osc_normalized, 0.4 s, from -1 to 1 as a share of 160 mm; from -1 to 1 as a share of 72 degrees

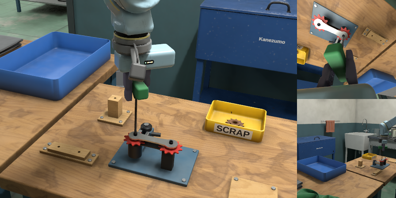R 514 -231 971, 0 0 -100, -64 77 0, 21. Camera -14 -439 1272, 83 27 -48, 33 -94 4

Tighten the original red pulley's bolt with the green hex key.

[0.028, 0.014, 0.000, -0.001, 0.001, -0.399, 1.00]
